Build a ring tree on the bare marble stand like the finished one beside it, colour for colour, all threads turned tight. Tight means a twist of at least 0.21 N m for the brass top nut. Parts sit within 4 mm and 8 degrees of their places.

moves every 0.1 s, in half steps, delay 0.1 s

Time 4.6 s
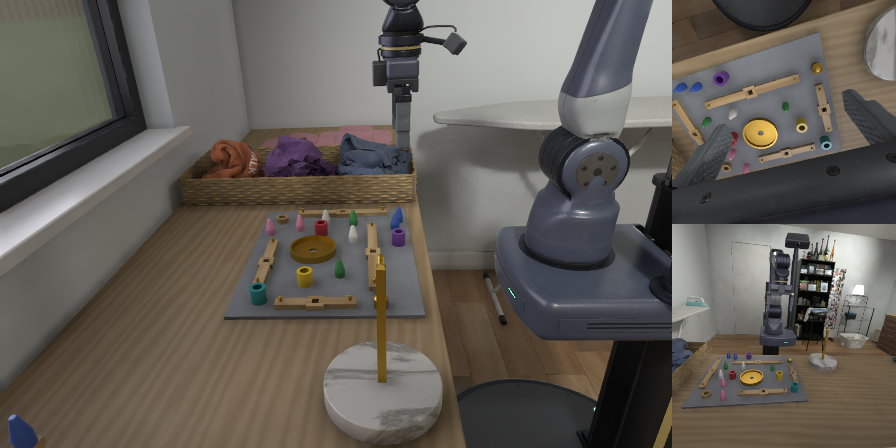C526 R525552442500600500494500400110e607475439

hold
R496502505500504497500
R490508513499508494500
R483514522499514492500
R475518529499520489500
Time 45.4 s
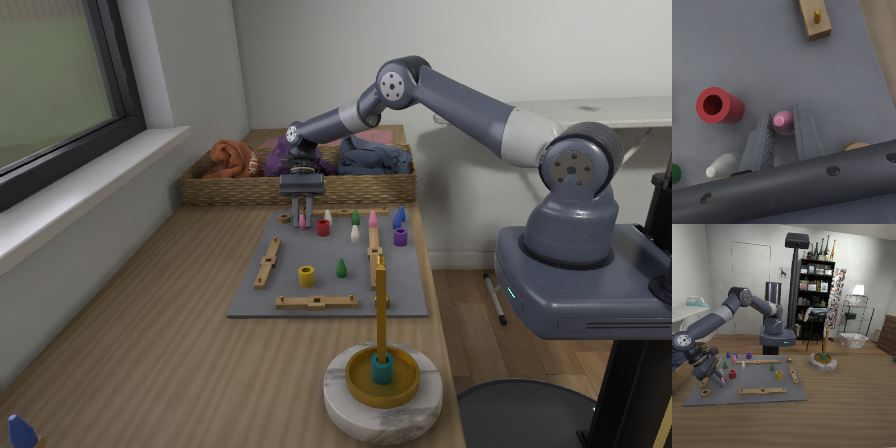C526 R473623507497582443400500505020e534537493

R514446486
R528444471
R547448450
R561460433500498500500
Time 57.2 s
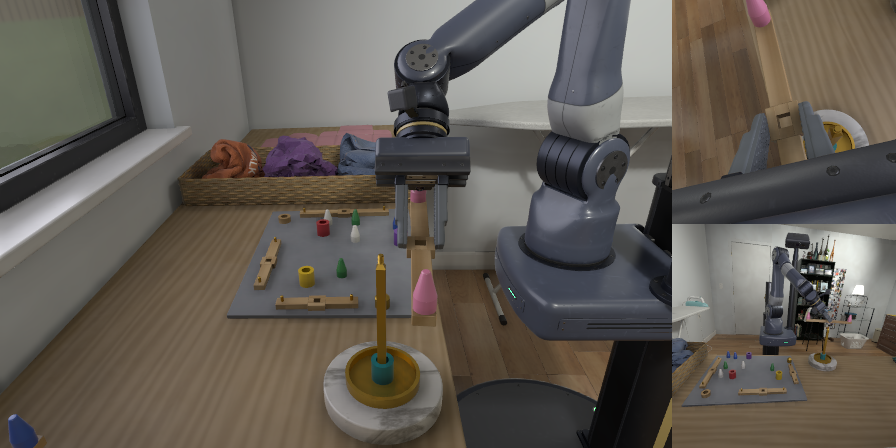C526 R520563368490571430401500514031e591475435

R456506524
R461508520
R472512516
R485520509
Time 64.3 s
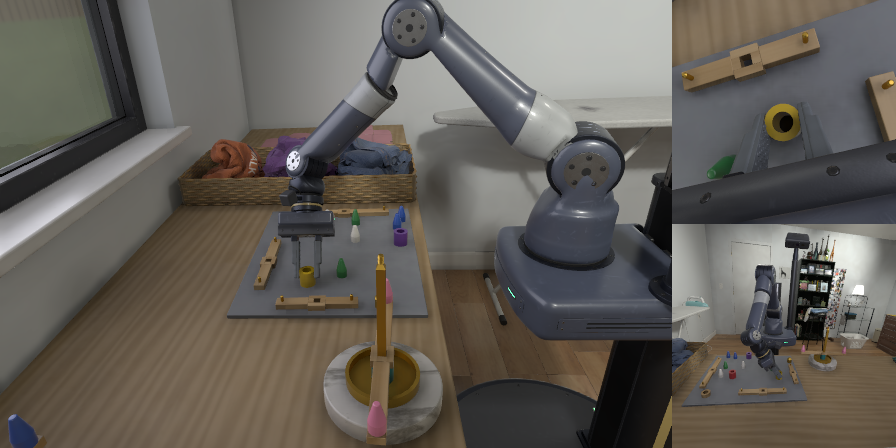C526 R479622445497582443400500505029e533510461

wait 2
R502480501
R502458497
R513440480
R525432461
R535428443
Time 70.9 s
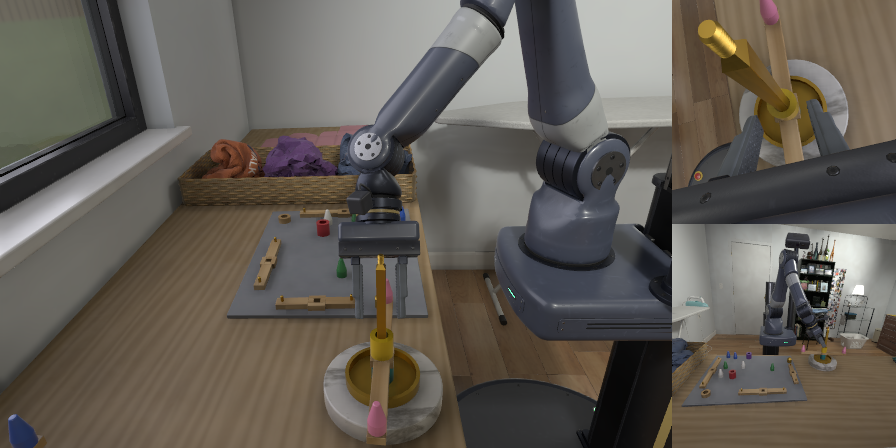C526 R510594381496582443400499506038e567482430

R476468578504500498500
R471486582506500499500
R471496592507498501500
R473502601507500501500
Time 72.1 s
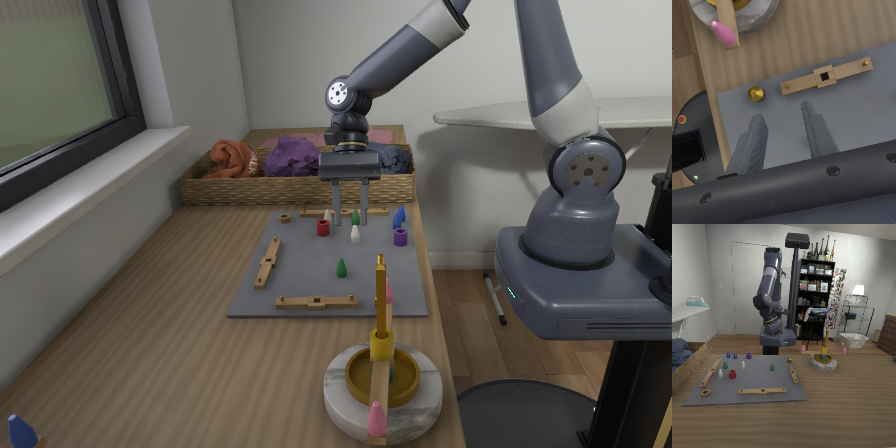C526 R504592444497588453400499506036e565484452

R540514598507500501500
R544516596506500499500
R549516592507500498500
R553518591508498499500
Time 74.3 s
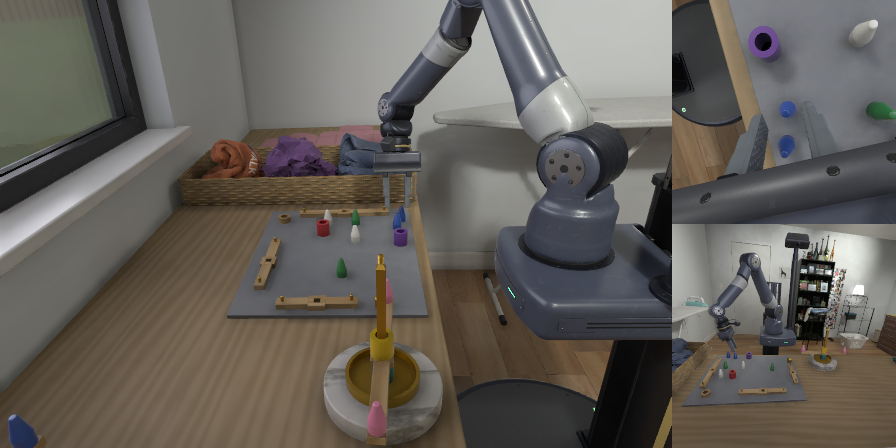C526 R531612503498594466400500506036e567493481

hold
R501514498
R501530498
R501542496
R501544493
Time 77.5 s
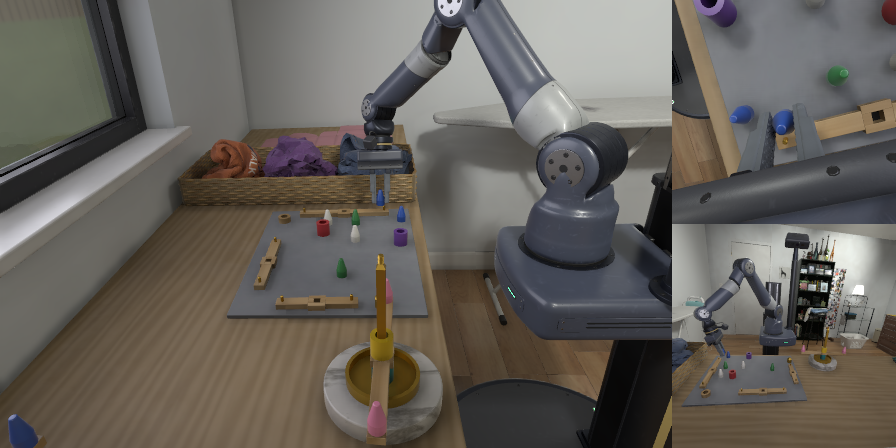C526 R522615517498594466400500506020e561502490

hold
hold
R507500513
R513504526
R513508528
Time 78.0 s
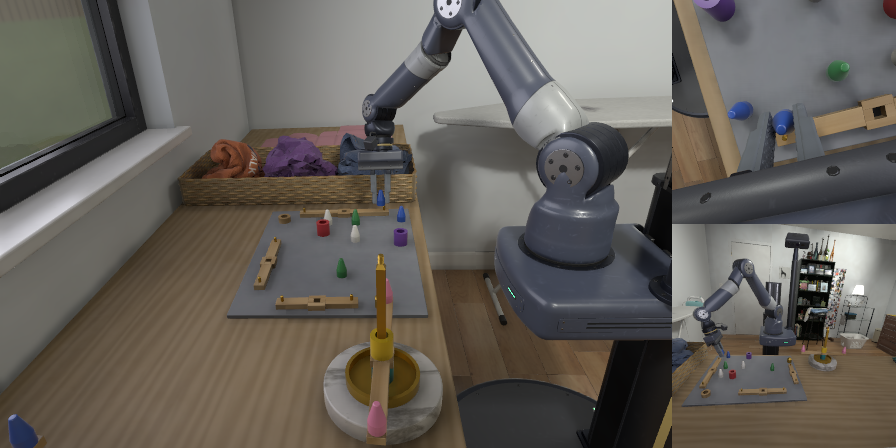C526 R523616520498594466400500506020e562503491

R513512523
R509516515
R503518505
R500518500
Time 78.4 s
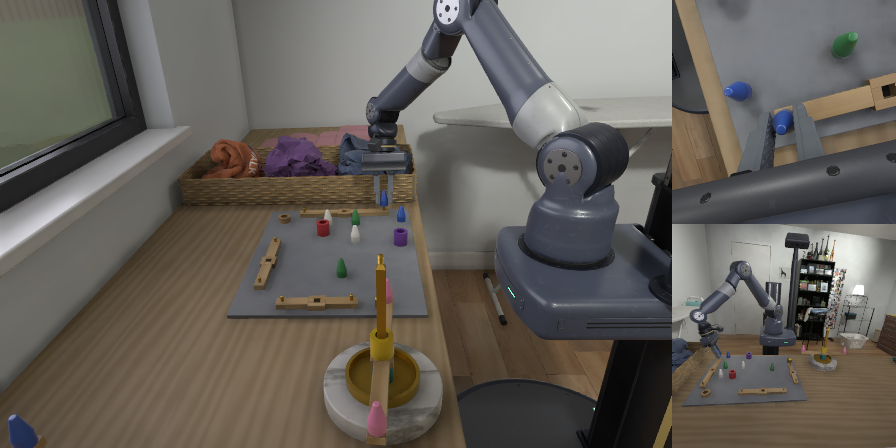C526 R525619524498594466400500506020e562506494

R501516498
R501510498
hold
hold
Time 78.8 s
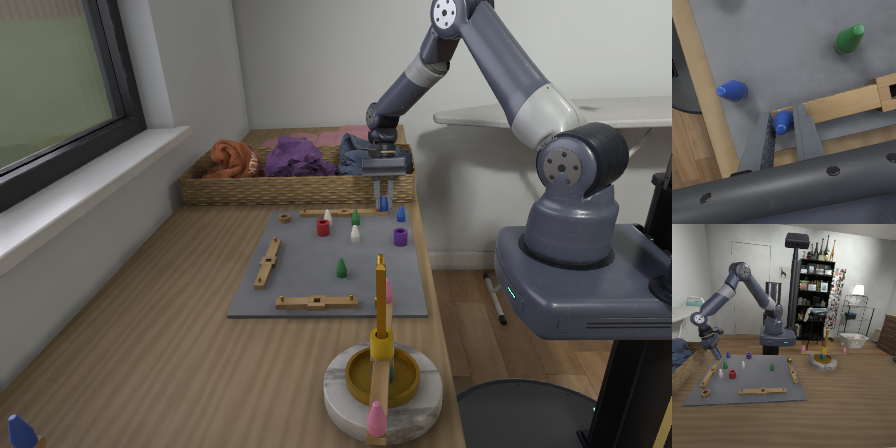C526 R525622523498594466400500506020e561507495

hold
R501498498500500500516
hold
hold
hold
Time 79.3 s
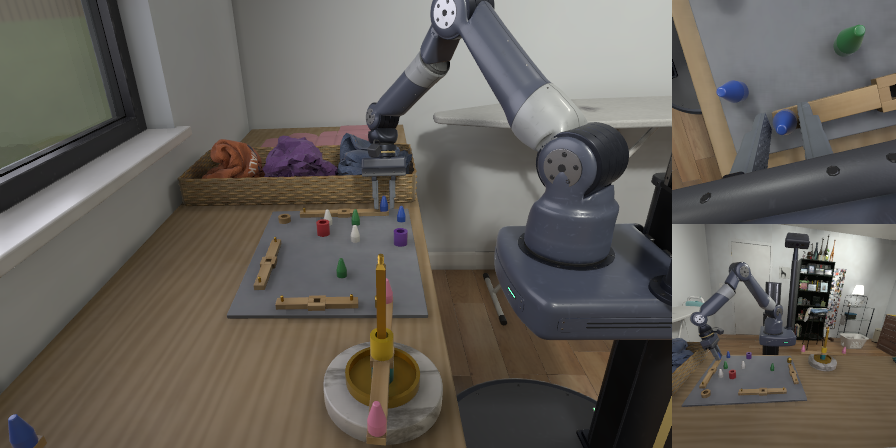C526 R525622523498594466400500506036e561507495

hold
hold
R501484506
R501468511
R504450514
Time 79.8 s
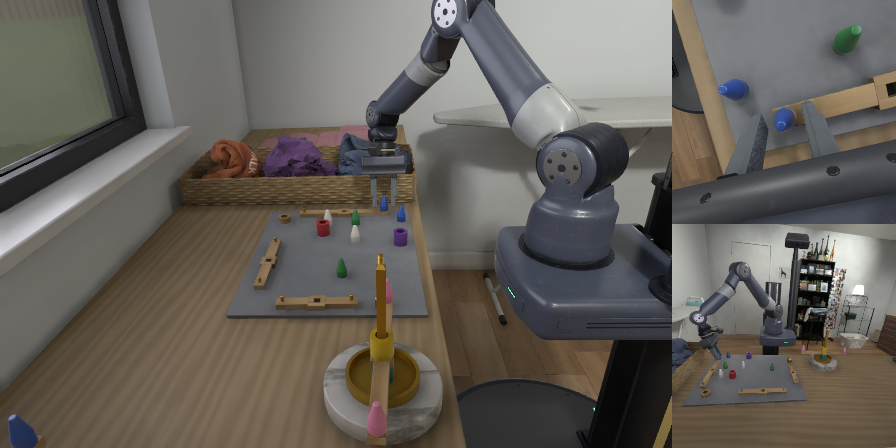C526 R525617525498594466400500505036e562506495

R506440512
R510442500
R516452482
R526470464
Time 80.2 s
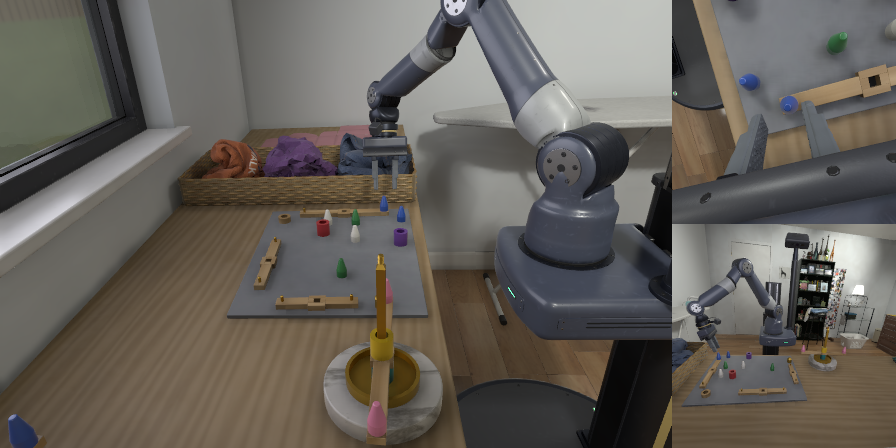C526 R528606524498594466400500506036e566499490

R533488455
R532508456
R527522465
R519532476
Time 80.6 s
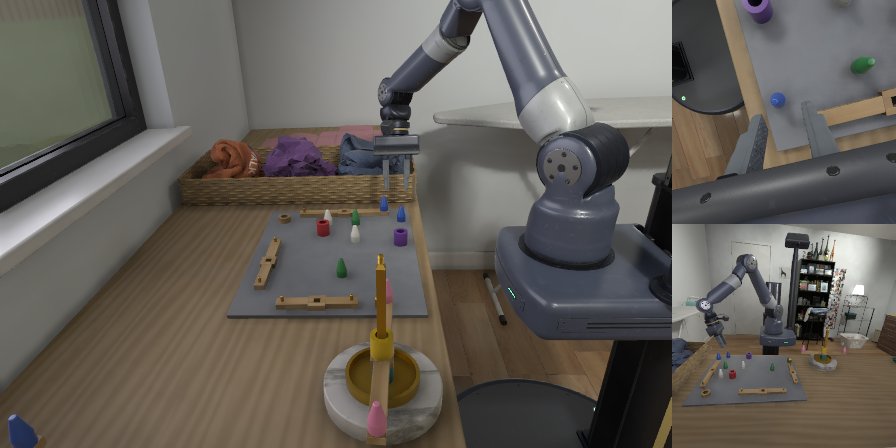C526 R534608516498594466400500506036e569495486

R510532485
R503520492
R501506498
hold
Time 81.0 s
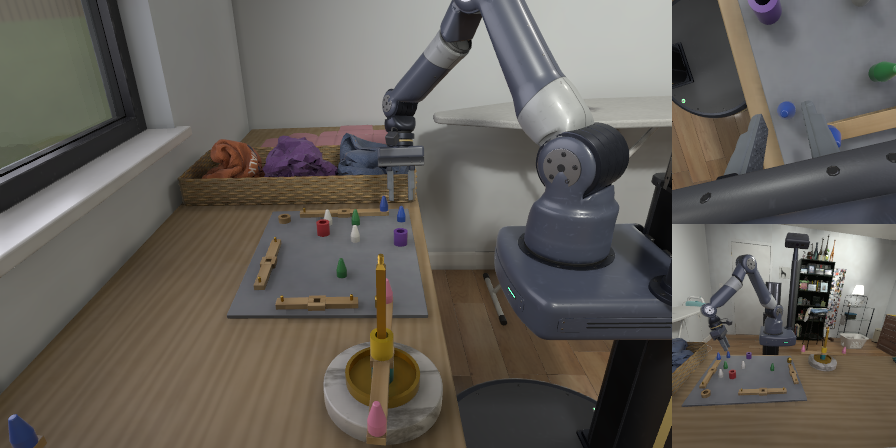C526 R535612514498594466400500506036e569496487

hold
R502514497
R504530495
R504540495
R501542496
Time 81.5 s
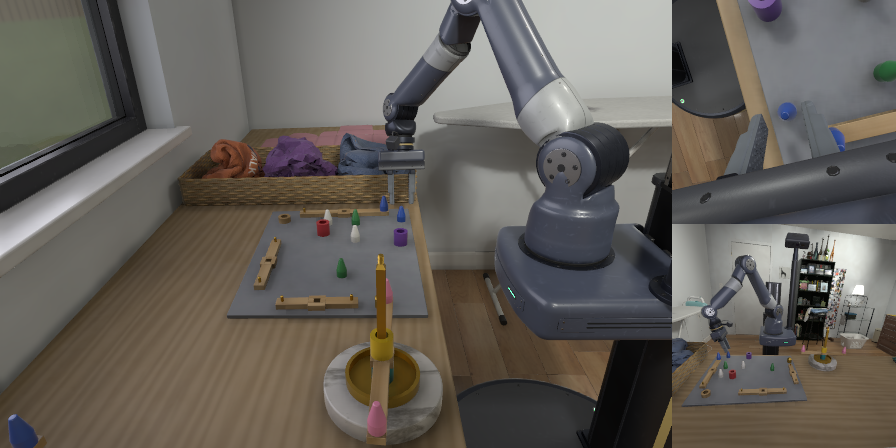C526 R535618514498594466400500506036e567498489

R499540494
R499532494
R500518497
hold
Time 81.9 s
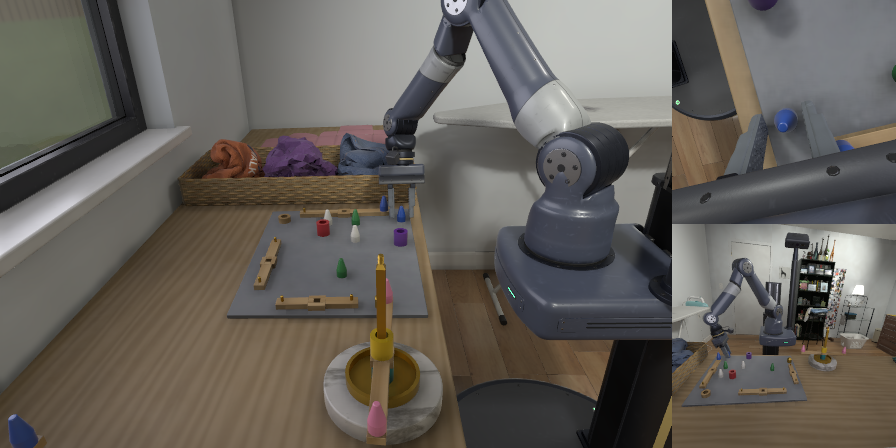C526 R535625513498594466400500505036e564502492

hold
R503498500502500501474
hold
R501498498500500500500
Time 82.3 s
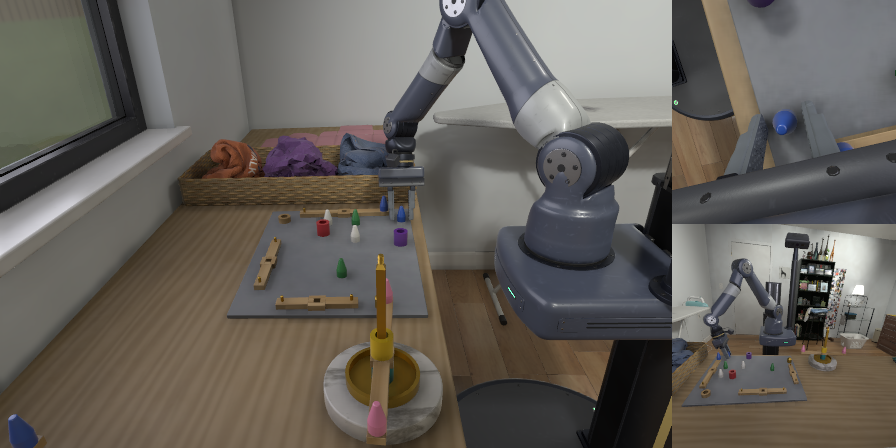C526 R535625513497594466400499505029e565502492

hold
hold
hold
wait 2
R500482500
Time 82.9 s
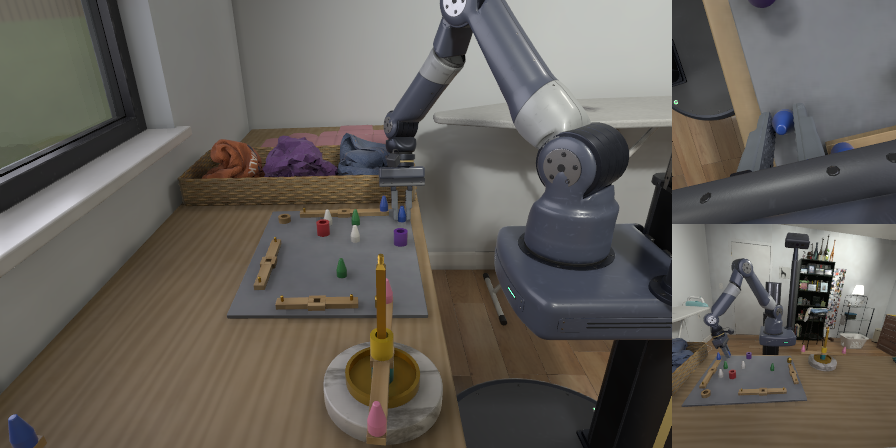C526 R535625513498594466400500505020e565502492

R497464500
R486448502
R469444506
R446450513
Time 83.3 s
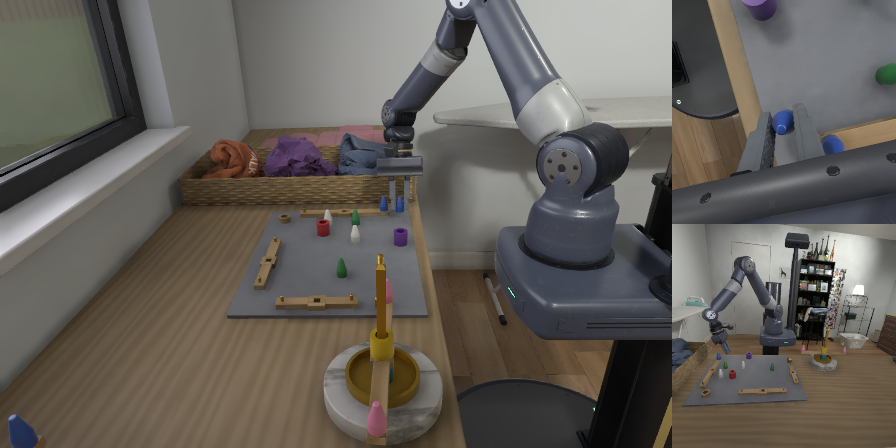C526 R532615513498594466400499506020e566497488

R425460517
R413474520
R404482521
R401488521
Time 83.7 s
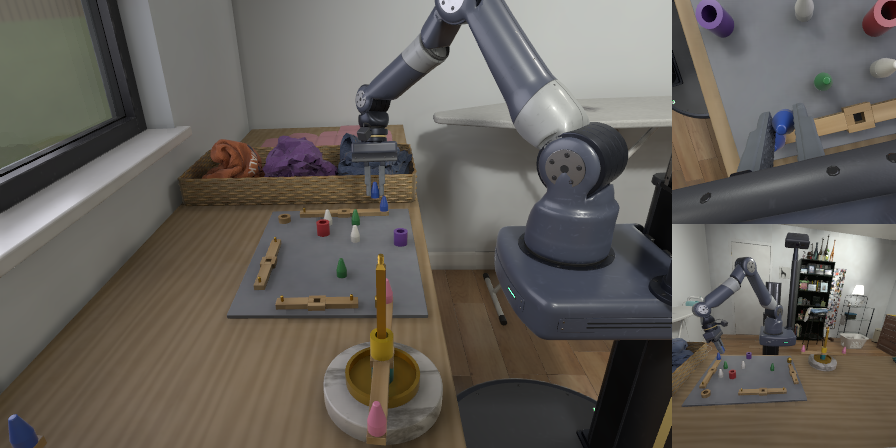C526 R513609518498594466400500505020e559502488

R401492521
R403498523
R403506523
R413516520
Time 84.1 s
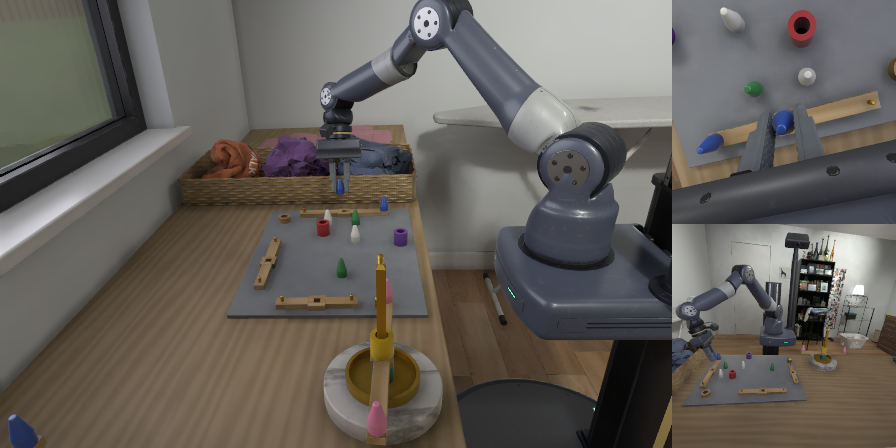C526 R489609523498594466400500505020e547515491

R431524517
R453530511
R472530506
R489518501
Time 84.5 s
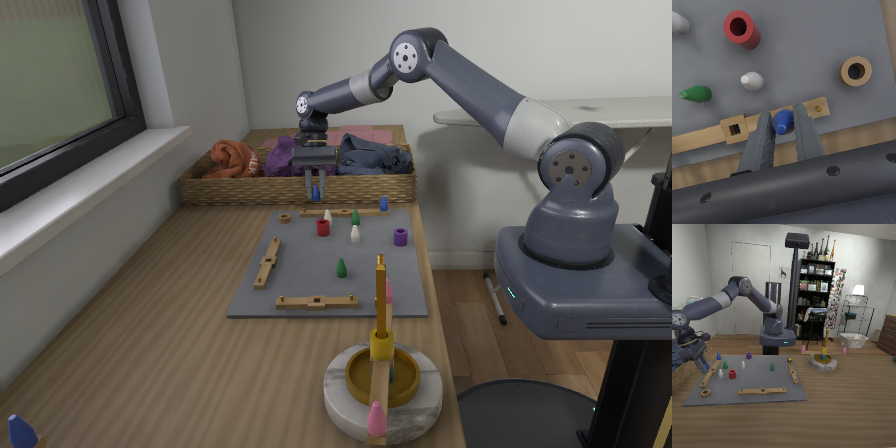C526 R480615526498594466400500505020e540528494

hold
hold
R503498500
hold
hold
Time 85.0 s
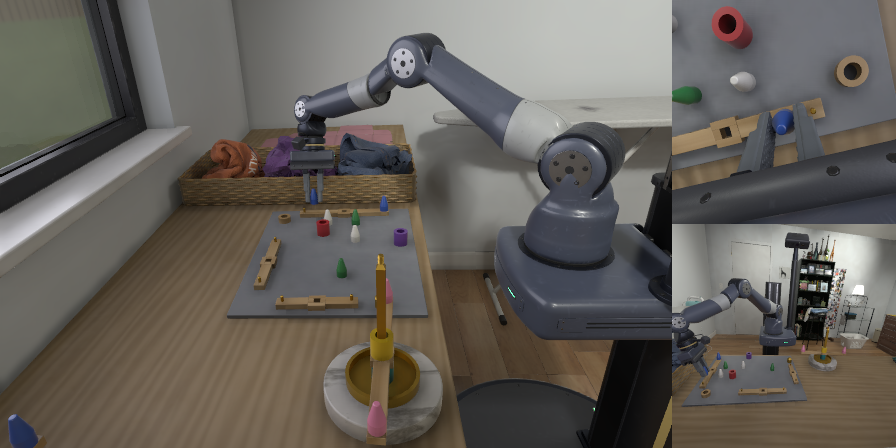C526 R480615526498594466400500505020e540528494

R503498500
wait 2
R489500501
R473502502
R469508501
R472510500
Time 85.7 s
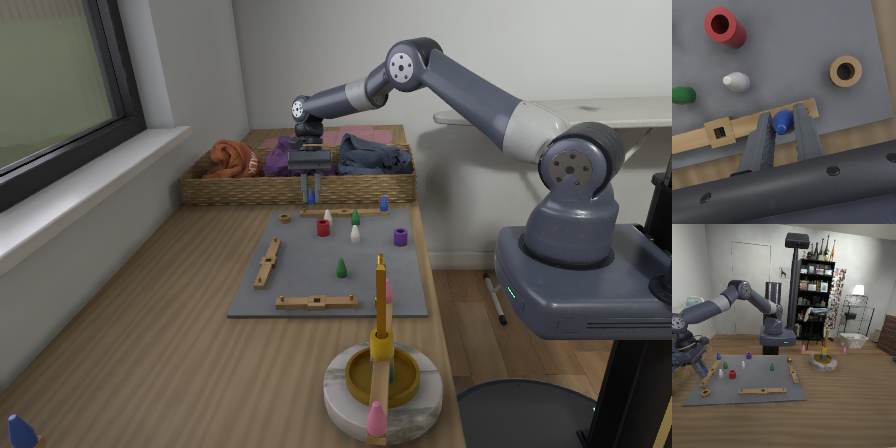C526 R476616526498594466400500505020e537533494

R484514500
R496518499
R500518500
R503516500
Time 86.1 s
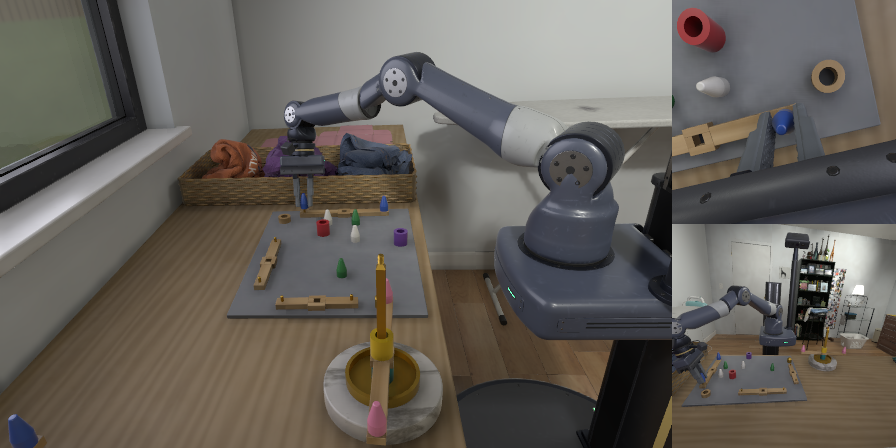C526 R473620526498594466400500505020e535538495

R503510500
hold
hold
R501498498500500500516
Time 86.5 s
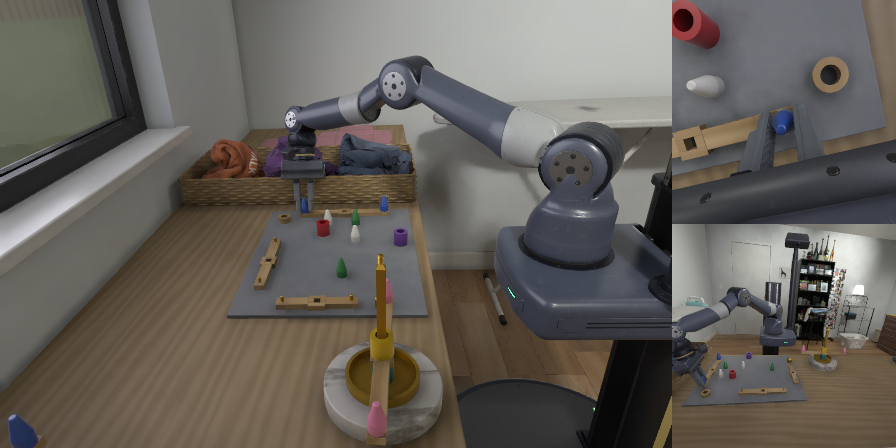C526 R473622527498594466400500505020e535539495

hold
hold
hold
hold
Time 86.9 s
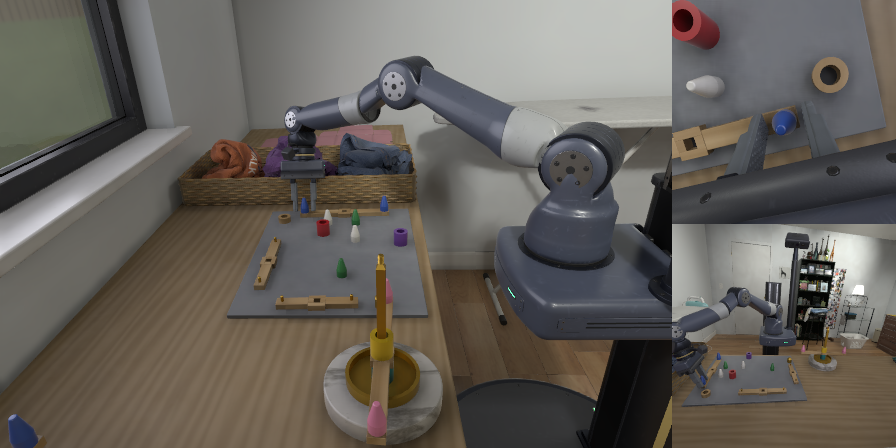C526 R473622526498594466400500505036e535539495

hold
R503480505
R504460511500498500500
R515444507499494502500
R531438496497488500510
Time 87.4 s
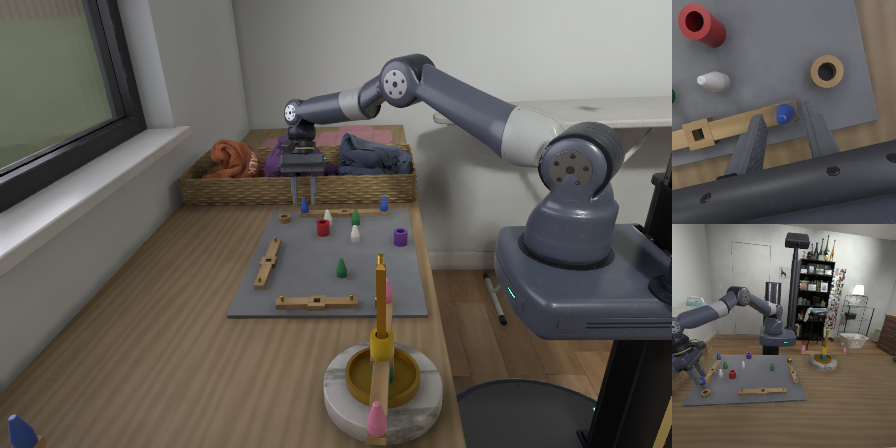C526 R475613528499594465400499502036e537536495

R553436478497480500500
R569442461496472499500
R572452457496468499500
R567462461494464498500
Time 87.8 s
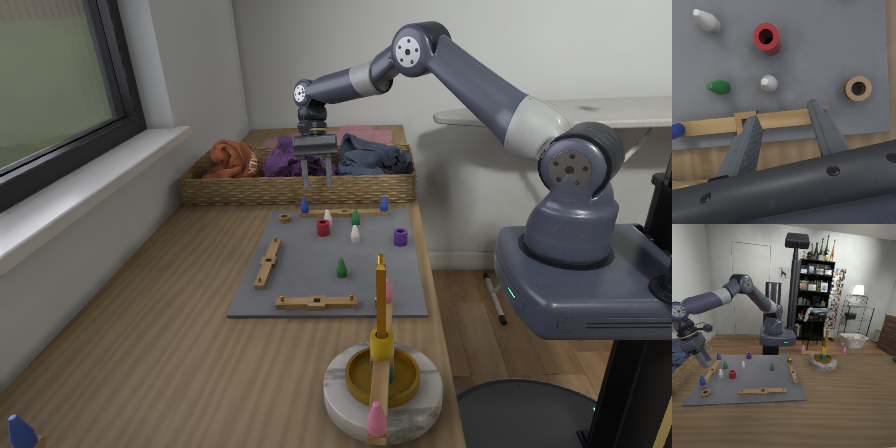C526 R487603521505593464401499485046e543519490

R557472466494462498500
R547480473492462497500
R539486480492462497500
R535490484495462496500
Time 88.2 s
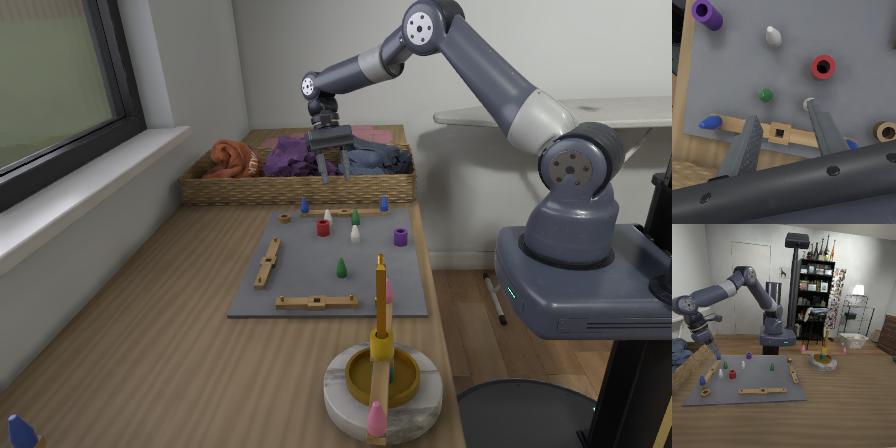C526 R498598516517591462410499457046e546512487

R531492486495462496500
R527494488495464496500
R523498493495464496500
R520500498495462496500
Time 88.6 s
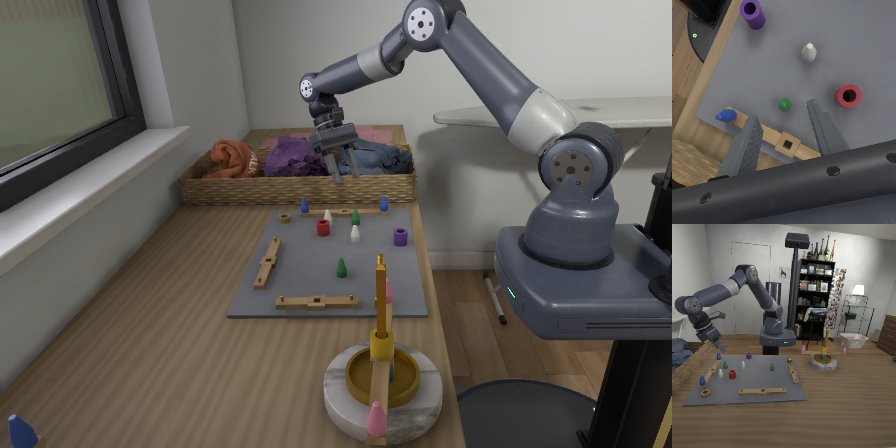C526 R503597513529589466425499434046e546511485

R516504500495462493500
R513506503497464495500
R511510506497464495500
R507512508497464495500
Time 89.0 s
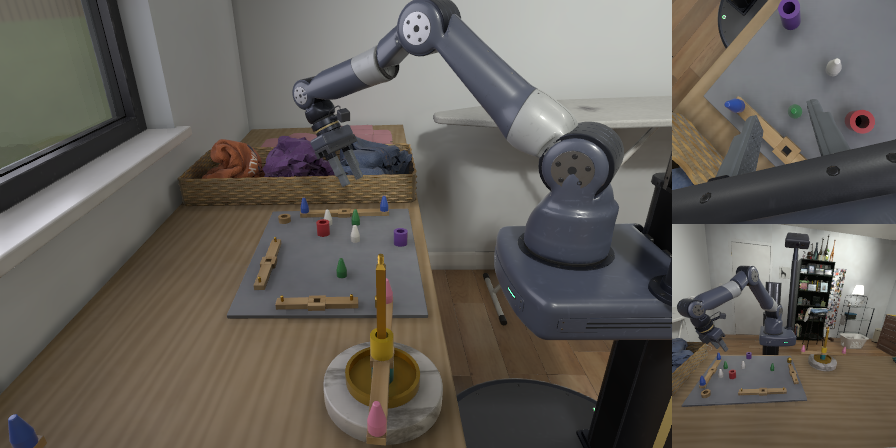C526 R506599514542587473446500416046e543513484

R500516513497464495500
R496520518498462493500
R487530523499462494500
R479538529499464494500
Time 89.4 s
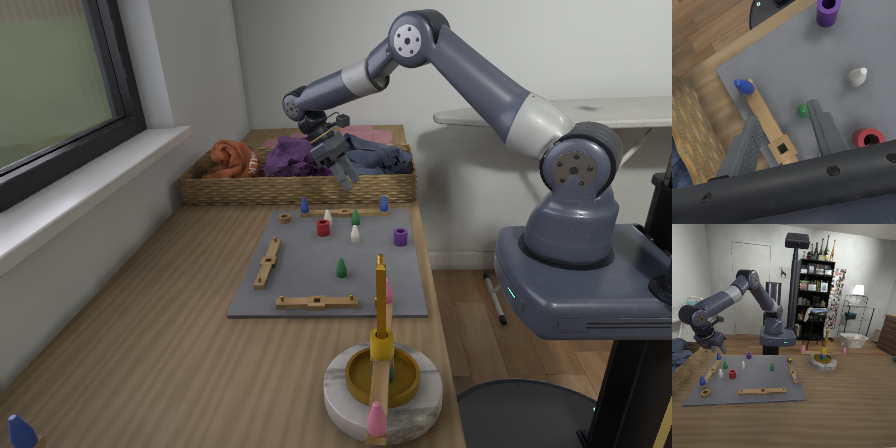C526 R505604518552584485472500404046e537519483

R473550537499466494500
R470558538501470496500
R483554525500480497500
R496544512500490500500
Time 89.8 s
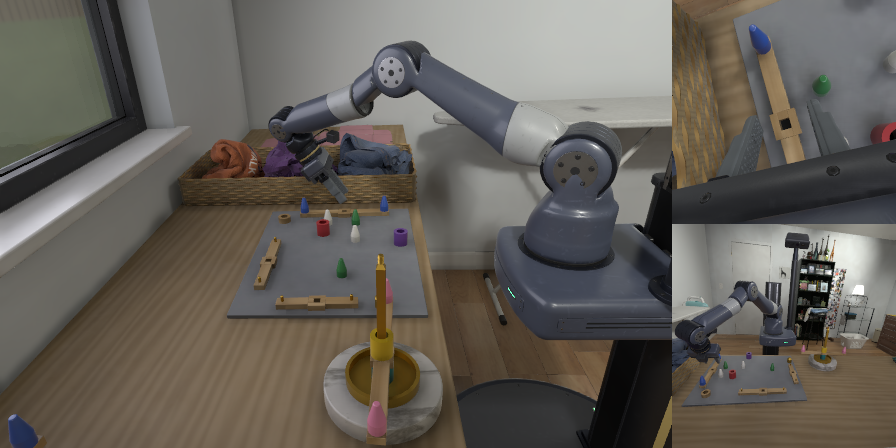C526 R499616525557582496493500400046e530534485

R501522506
R502508501
R503500500500500500500
hold
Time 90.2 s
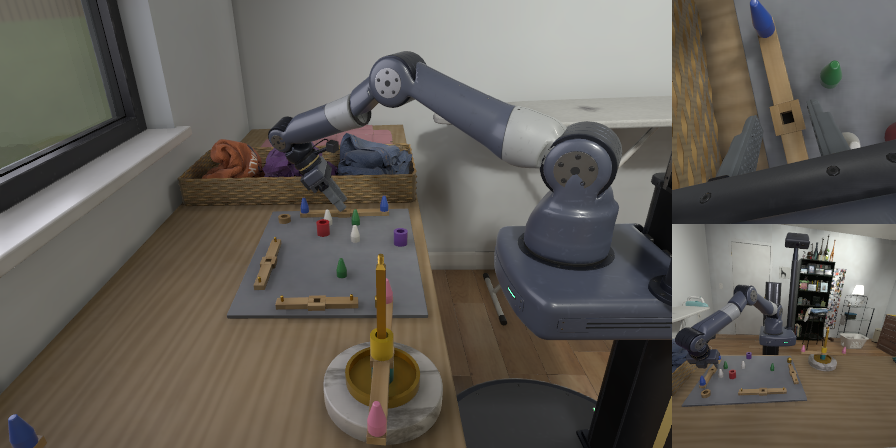C526 R499619526557582496494500400046e530536486

R501500498
R504508498
R507518498
R508524499
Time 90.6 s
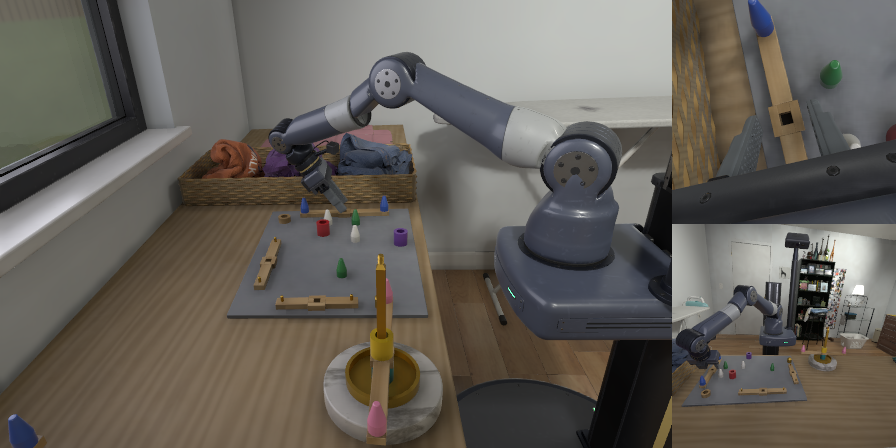C526 R500621526557582496494500400046e530536486

R506522499
hold
R503502500
R503498500500500500474
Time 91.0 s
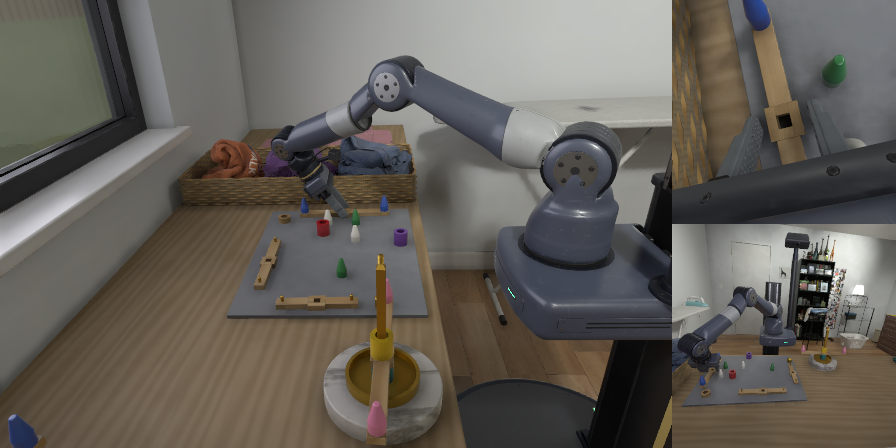C526 R500624526557582496494500400046e529538486

hold
hold
hold
hold
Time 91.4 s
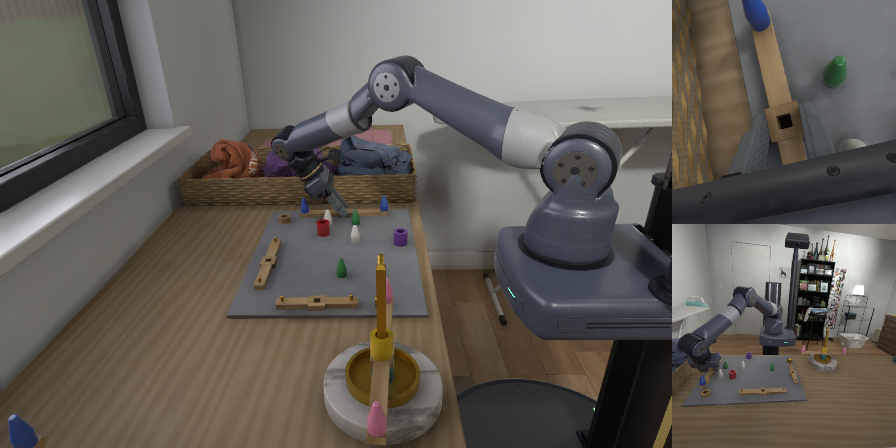C526 R500624526557582496494500400031e529538486

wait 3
R501480498
R501460496500498500500
R503444480502490501500
R504434462500480500500
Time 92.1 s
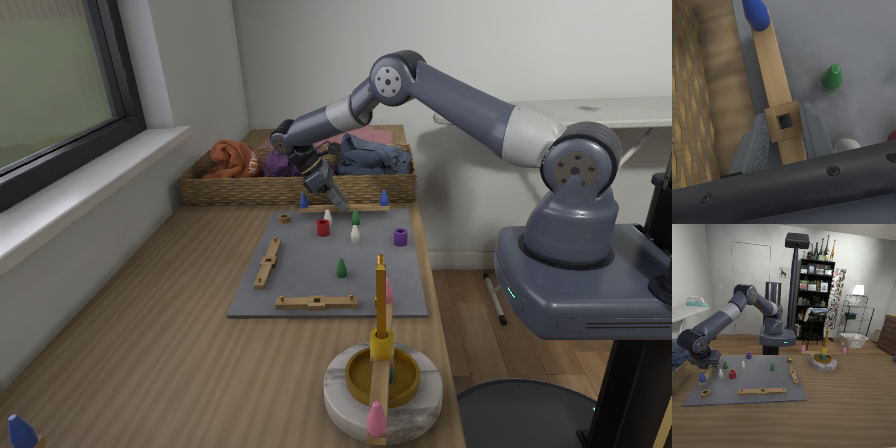C526 R500617524557582499497500400031e531531484

R505432448500470500500
R506438438500464500500
R505442433501462498500
R505448433500462500500
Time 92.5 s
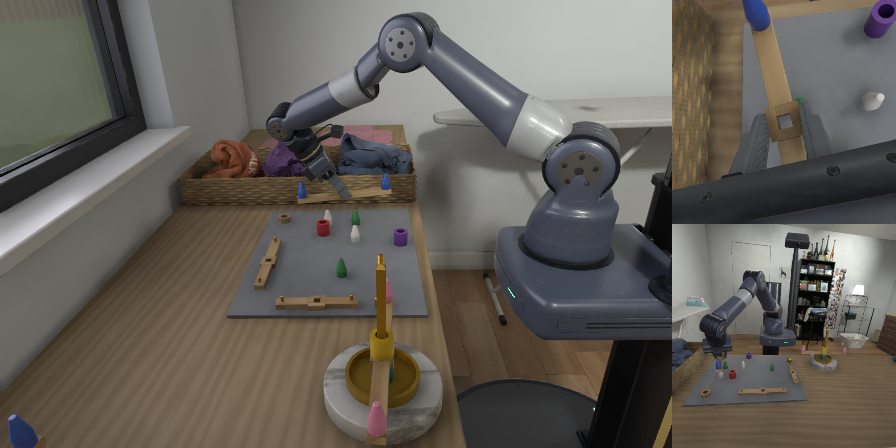C526 R501604512556582513523500403031e534514472

R506450431500462500500
R505454433500462500500
R505458433498462499500
R504460434498462499500
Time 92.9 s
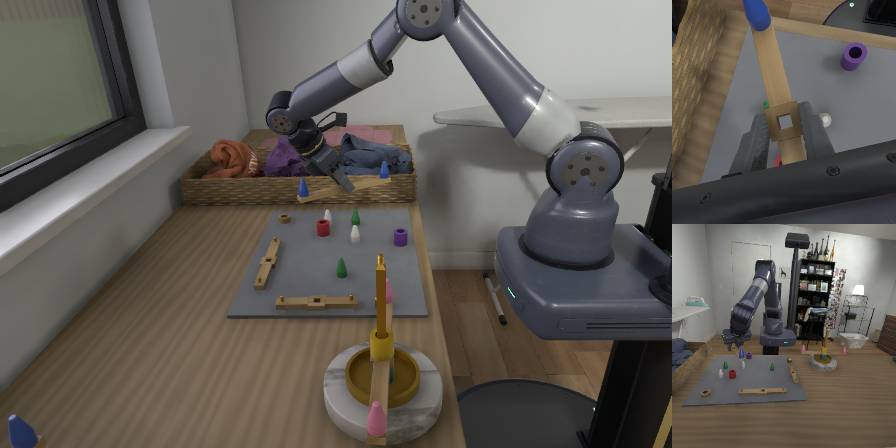C526 R502594497549582529550500414031e541501458

R502462433500462500500
R503464431500462500500
R503466431500462500500
R502466433500462500500
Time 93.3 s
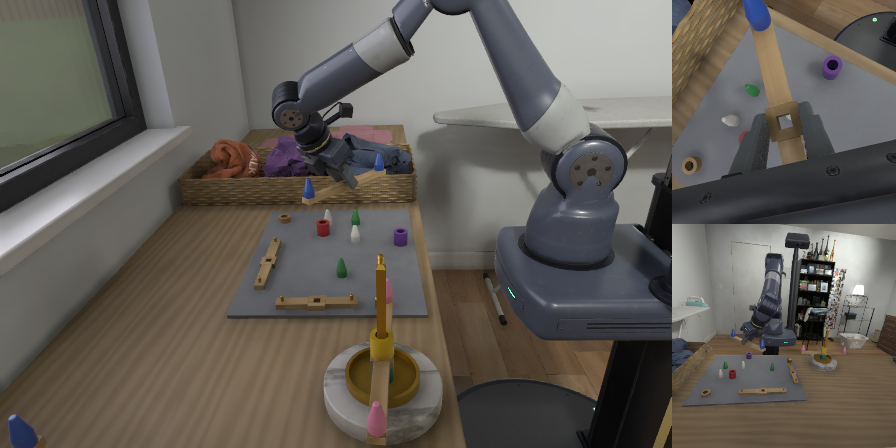C526 R502587482539582542573501432031e549492447

R501468432500462500500
R502468430500462500500
R501470432498464499500
R499470430498462499500
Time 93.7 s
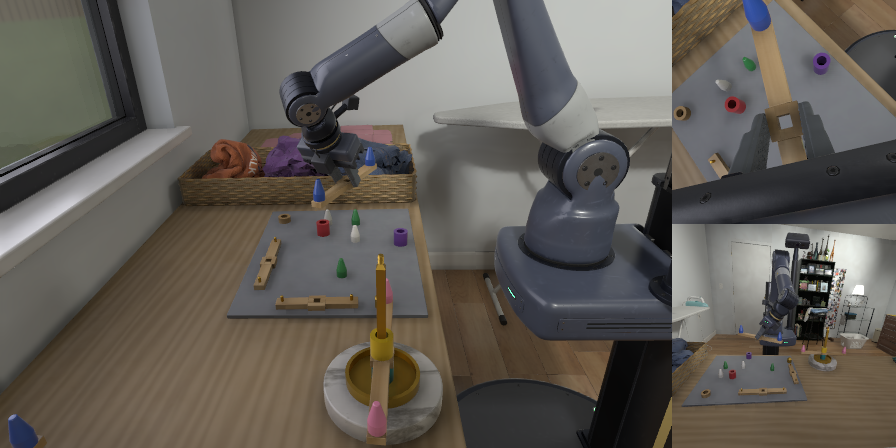C526 R502580466525582552590500456031e558486438

R496472431500462500500
R497472429500462500500
R497474429500462500500
R496474428499462502500
